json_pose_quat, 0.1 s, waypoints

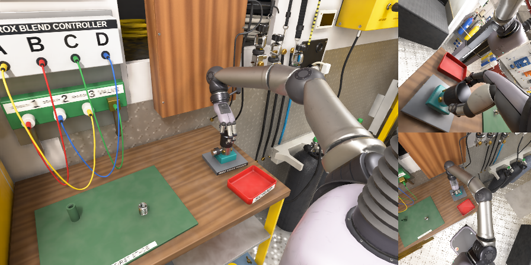R 467 -324 112, 0 -1 -100, -85 52 0, 46, tips 14 10 104, 21 68 105, 5 68 105, -8 36 47. Base. Camera 96 239 553, 56 -63 -54, -74 -67 3
{"arm": {"position": [0.467, -0.324, 0.112], "rotation": [0.005, 0.487, -0.873, 0.005], "gripper": 0.046, "thumb": [0.014, 0.010, 0.104], "index": [0.021, 0.068, 0.105], "middle": [0.005, 0.068, 0.105], "ring": [-0.008, 0.036, 0.047]}, "base": [0.000, 0.000, 0.000]}

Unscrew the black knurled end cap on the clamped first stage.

{"arm": {"position": [0.465, -0.324, 0.113], "rotation": [0.003, 0.002, -1.000, 0.003], "gripper": 0.054, "thumb": [0.013, 0.005, 0.104], "index": [0.020, 0.073, 0.105], "middle": [0.005, 0.073, 0.105], "ring": [-0.008, 0.034, 0.054]}}
